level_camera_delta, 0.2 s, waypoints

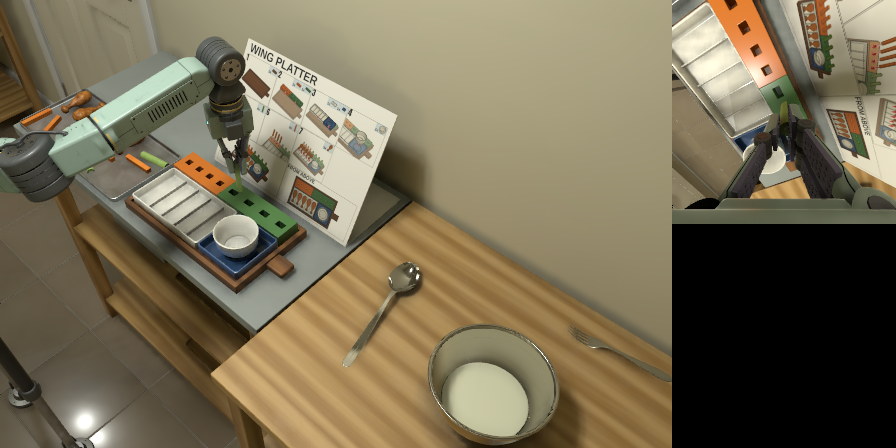R -207 891 992, 0 100 0, 93 0 37, 9. Base. Camera 1035, 0 74 68, 100 0 0

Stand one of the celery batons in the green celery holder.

R514498488500547500497 B500500500
